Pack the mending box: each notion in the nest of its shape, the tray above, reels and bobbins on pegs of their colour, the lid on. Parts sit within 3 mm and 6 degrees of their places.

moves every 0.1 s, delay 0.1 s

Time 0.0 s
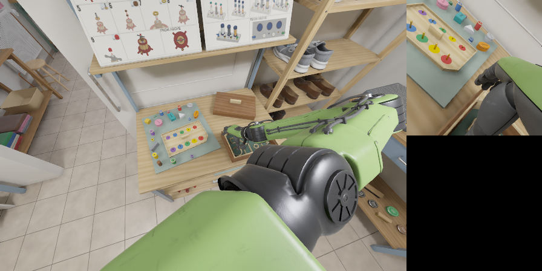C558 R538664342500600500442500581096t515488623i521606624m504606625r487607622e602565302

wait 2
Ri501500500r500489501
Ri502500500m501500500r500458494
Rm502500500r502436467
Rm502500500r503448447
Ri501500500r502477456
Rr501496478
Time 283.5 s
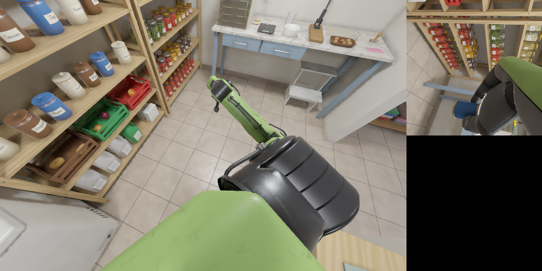C558 R523621398554560559426501567010t515530624i515565625m507545564r490542557e565612306

hold
hold
hold
R499500499
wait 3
R501500500
B500500497
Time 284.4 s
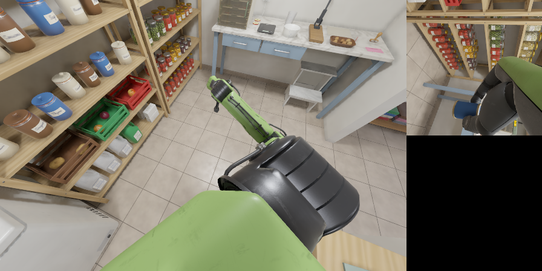C558 R523621398554560559426500567010t515530624i515565625m507545564r490542557e565612306

B500500492
B500500486
B500500482
B500500477
B500500473
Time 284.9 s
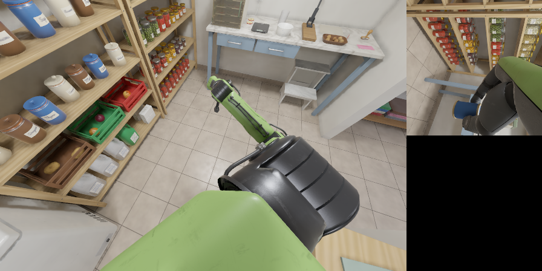C558 R523621398554560559426500567010t515530624i515565625m507545564r490542557e565612307

B500500469
R501499499 B500500465
B500500460
B500500456
R500500500 B500500452
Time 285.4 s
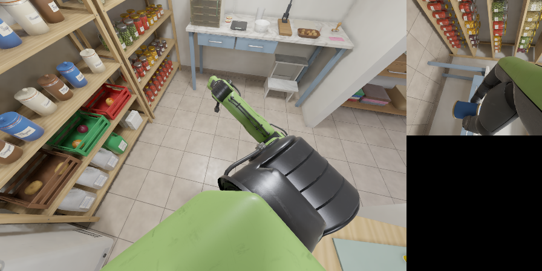C558 R523621398554559559426500567010t515530624i515565625m507545564r490542557e565612307

B500500448
R500500500 B500500445
B500500441
B500500438
B500500434
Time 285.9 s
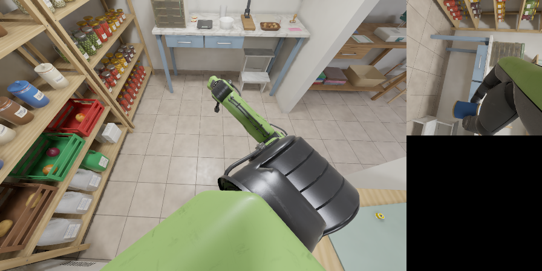C558 R523621398554560559426500567010t515530624i515565625m507545564r490542557e564612307

B500500431
R501499500 B500500428
B500500426
B500500423
R500500499 B500500421
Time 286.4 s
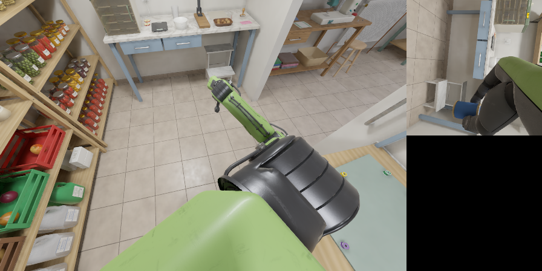C558 R523621398554559559426500567010t515530624i515565625m507545564r490542557e564612308

B500500418
B500500416
B500500415
B500500413
B500500412
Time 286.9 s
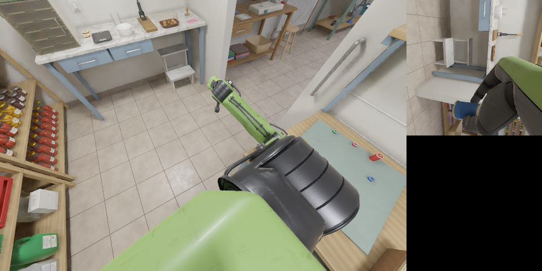C558 R523621398554559559426500567010t515530624i515565625m507545564r490542557e563612308

R501499500 B500500410
B500500410
B500500409
B500500409
B500500408
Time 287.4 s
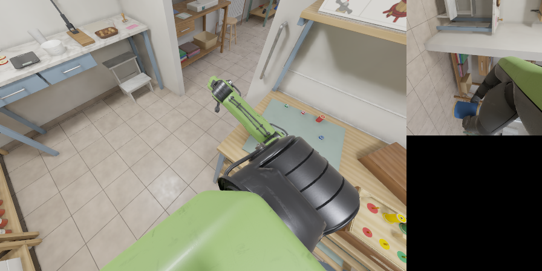C558 R524621398554559559426500567010t515530624i515565625m507545564r490542557e563612308

B500500408
R500499499500500500500 B500500409
B500500410
B500500411
R500500500 B500500411
